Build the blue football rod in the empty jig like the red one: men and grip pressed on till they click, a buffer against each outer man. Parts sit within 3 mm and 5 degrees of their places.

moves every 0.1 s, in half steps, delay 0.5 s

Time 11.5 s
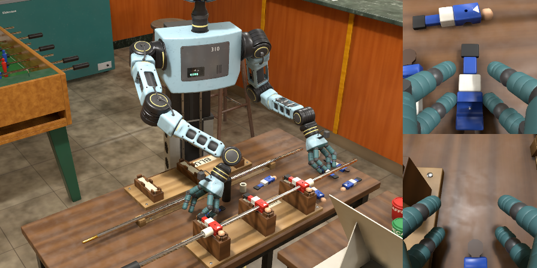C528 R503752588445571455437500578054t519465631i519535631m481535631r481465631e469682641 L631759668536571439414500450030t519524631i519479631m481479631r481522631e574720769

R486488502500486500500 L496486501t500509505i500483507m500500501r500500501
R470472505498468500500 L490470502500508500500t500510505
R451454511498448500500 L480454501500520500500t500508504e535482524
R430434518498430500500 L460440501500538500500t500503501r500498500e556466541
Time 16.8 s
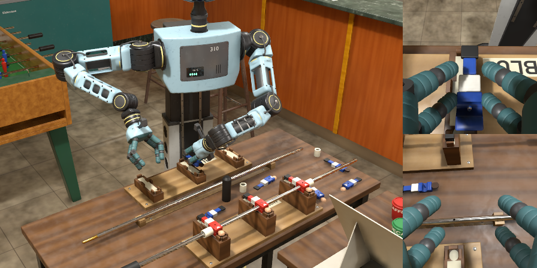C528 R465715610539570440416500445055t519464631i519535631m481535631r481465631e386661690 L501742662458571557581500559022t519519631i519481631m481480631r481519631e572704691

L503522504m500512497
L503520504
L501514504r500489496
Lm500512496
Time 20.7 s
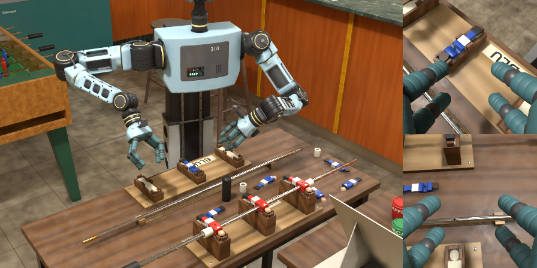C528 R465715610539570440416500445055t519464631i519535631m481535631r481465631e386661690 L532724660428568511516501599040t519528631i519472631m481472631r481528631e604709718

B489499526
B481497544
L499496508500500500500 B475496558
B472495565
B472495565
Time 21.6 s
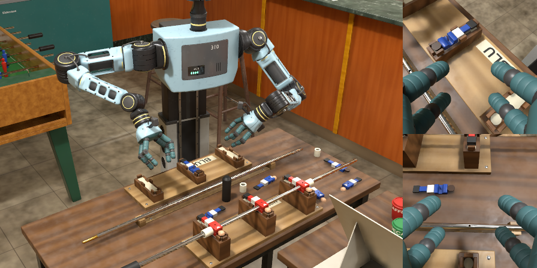C528 R477715612546570445423500436055t519464631i519535631m481535631r481465631e389661684 L538724669427568503504500600040t519528631i519472631m481472631r481528631e603709737

hold
hold
hold
hold
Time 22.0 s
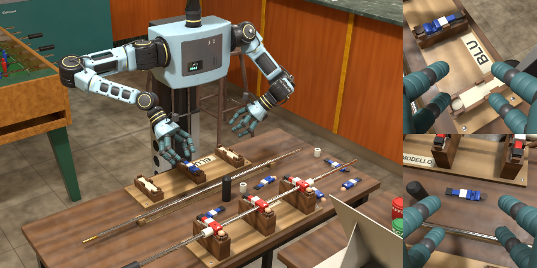C528 R493715619554570453434500424055t519464631i519535631m481535631r481465631e395661673 L544724685428568490487500599040t519528631i519472631m481472631r481528631e597709762

hold
hold
hold
hold
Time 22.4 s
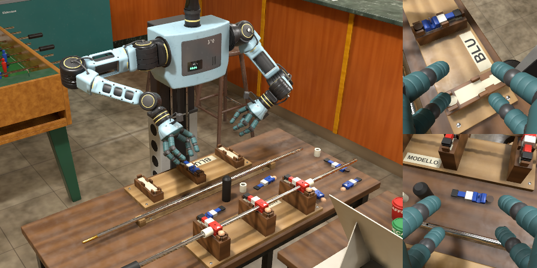C528 R495715619555570454436500423055t519464631i519535631m481535631r481465631e396661672 L544724687428568489485500599040t519528631i519472631m481472631r481528631e596709765

R510496498502498498500t500505500i500495500m500495500r500505500 L511500502500492500500t500501500i500499500m500499500r500501500
R521492494505496495500 L523502502500482498500
R548482483510490486500t500505500i500495500m500495500r500505500 L553504501502462498500
R577472474516484477500t500504499i500493499m500493499r500507499 L583508498501444496500i500499500
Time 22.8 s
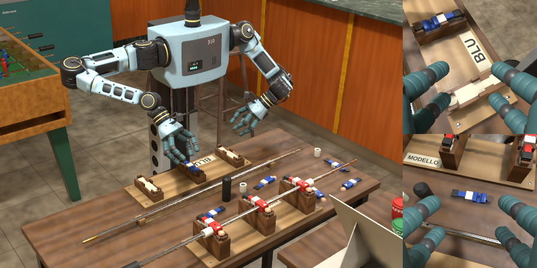C528 R495715620555570454436500423055t519464631i519535631m481535631r481465631e396661673 L544724687428568489485500599040t519528631i519472631m481472631r481528631e596709765

R604456466522482464500t500513497i500481495m500481495r500519495 L613512494501428496500
R621440460526482453500t500505500i500493499m500493499r500507499 L632516491501420494500
R626424453527486445500t500498501i500504501m500504501r500496501 L644520489503416495500
R622412446524492441500 L651520490505414495500
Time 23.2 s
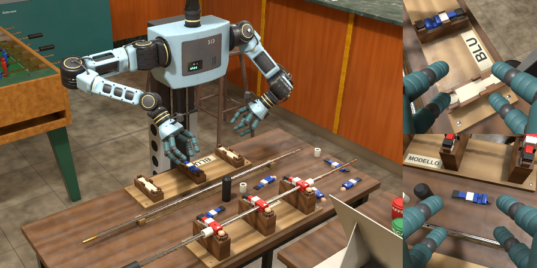C528 R496715619556570455436501423051t519467631i519533631m481533631r481467631e396661671 L545724687428568488483500599040t519528631i519472631m481472631r481528631e596709767

R613404436520502440500 L654522489505414495500
R605402425516512440500t500498500 L656524487505412495500
R592404411514524441500 L658526486505412495500
R582408398512532443500 L658528486505412495500
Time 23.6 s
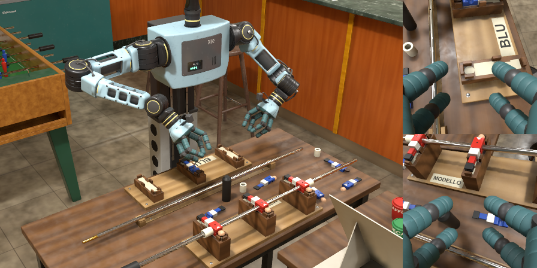C528 R508711615568565466444516419029t519476629i519521629m481521629r481479629e403659661 L558726685436570467454500589042t519529631i519471631m481471631r481529631e599707779

R567418387513542445500 L658532484506412497500
R553430377511550449500 L658534484506412497500
R536444372511558457500 L655538483506412499500
R518460369510564466500 L653542483506410499500
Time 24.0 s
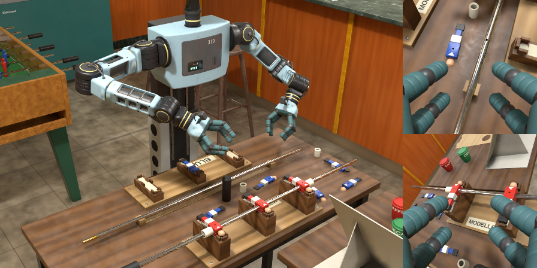C528 R528697606586545478457543421040t519472631i519528631m481528631r481472631e414658651 L582729683459573445419499559042t519529631i519471631m481471631r481529631e600704789

R500482374512570476500 L644550485506412499500
R487502382515572483500e592460482 L631554485506416499500
R476522399517572491500e587480485 L607558487506428499500
R468538412520572499500e577500488 L583558489504440499500
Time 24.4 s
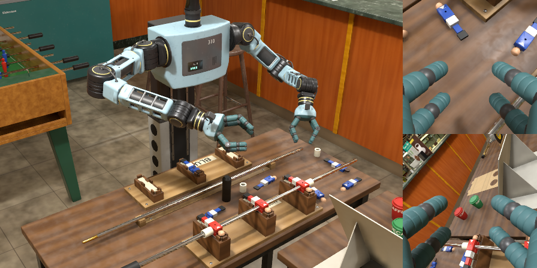C528 R543681588591517462460564434041t519471631i519528631m481528631r481472631e426657643 L612735679493575435400499509042t519529631i519471631m481471631r481529631e599705790

R462556434523568506500e573510489 L552548493504458499500
R457570453528566511500e570508494 L528536495502472500500
R453582474531562515500e566514494 L510520498
R452590490534560518500e562520497
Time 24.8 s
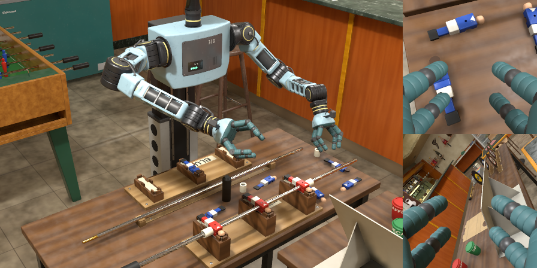C528 R545677567575507434453575454042t519471631i519529631m481528631r481472631e440649639 L636742677523578441407499463042t519529631i519471631m481471631r481529631e597709781

R451598509537556524500e559528498
R450604525541554527500e561528499 L498500500
R451608543544550529500e557526502
R451610557546546530500e558526504
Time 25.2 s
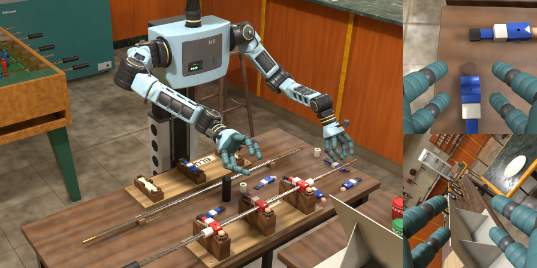C528 R541682554550514414442579479042t519471631i519529631m481529631r481471631e451649638 L648750676537579451420500440042t519529631i519471631m481471631r481529631e595711772

R452610575548542532500
R452612588550538532500
R455610601550534532500
R459610611552530531500
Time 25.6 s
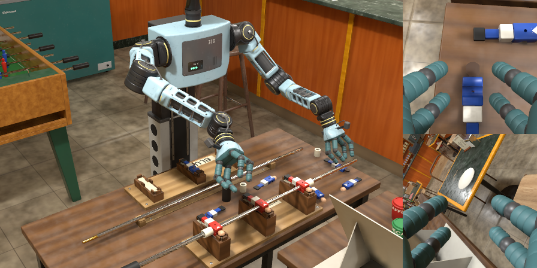C528 R531699552515536408432571517042t519471631i519529631m481529631r481471631e460652637 L649752675539579452423500436042t519529631i519471631m481471631r481529631e594711771

R464608616550526532500
R466604616550522530500
R470596609543518525500
R473586598538514520500
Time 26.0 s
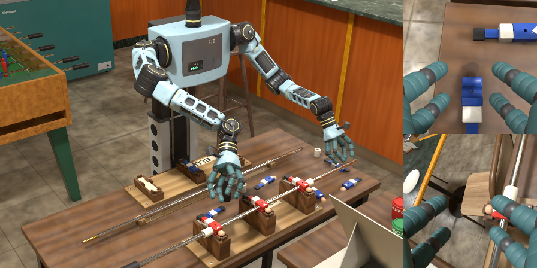C528 R525715561490556418430555546042t519471631i519529631m481529631r481471631e467656638 L649752675539579452423500437042t519529631i519471631m481471631r481529631e594712771

R476574581529510515500e522534510
R481560564522508510500
R488544545516506507500
R491528528
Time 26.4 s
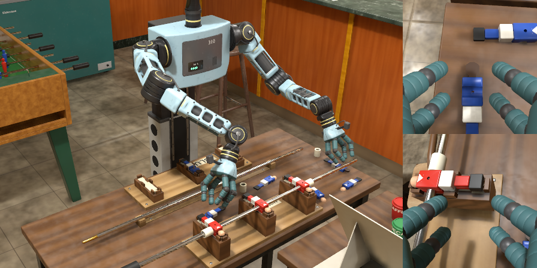C528 R518735580465573441432524570042t519471631i519529631m481529631r481471631e472662639 L649752675539579452423500437042t519529631i519471631m481471631r481529631e594712771

R493516516
R495506509
hold
hold
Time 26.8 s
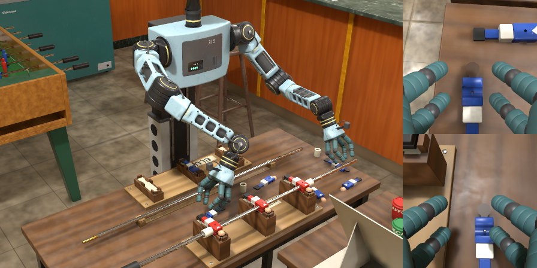C528 R514748594454578457436504577042t519471631i519529631m481529631r481471631e475668640 L649752675539579452423500437042t519529631i519471631m481471631r481529631e594711771

hold
hold
hold
R496498501 L498498500
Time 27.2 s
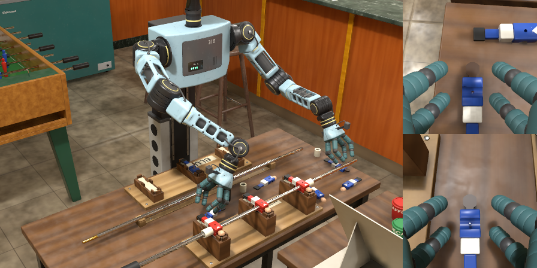C528 R513752598452579461437500578042t519471631i519529631m481529631r481471631e476670641 L649752675539579452423500437042t519529631i519471631m481471631r481529631e594711771

R496498499
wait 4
R498508500 L496506501
R496518501 L494516499
R496530501 L492528499
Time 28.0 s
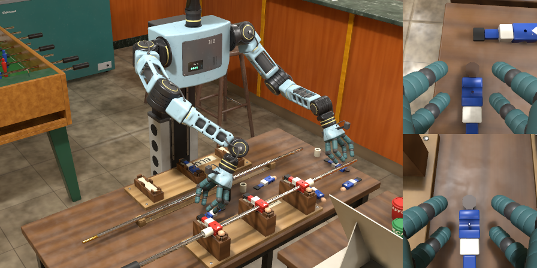C528 R513751598452579461437500578042t519471631i519529631m481529631r481471631e476669641 L649752675539579452423500437042t519529631i519471631m481471631r481529631e594711771

R498536500 L494534499
R498536500 L496534501
R498528500 L496528501
R498518502
hold
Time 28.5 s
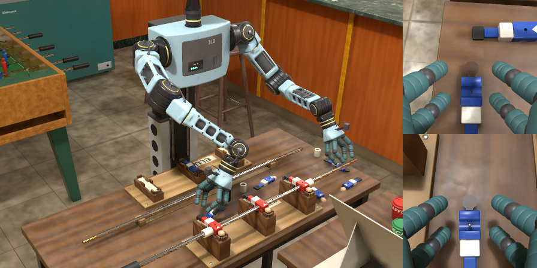C528 R512753597452579461437500578042t519471631i519529631m481529631r481471631e476670641 L648753675539579452423500437042t519529631i519471631m481471631r481529631e594712771

hold
hold
hold
Re498510502
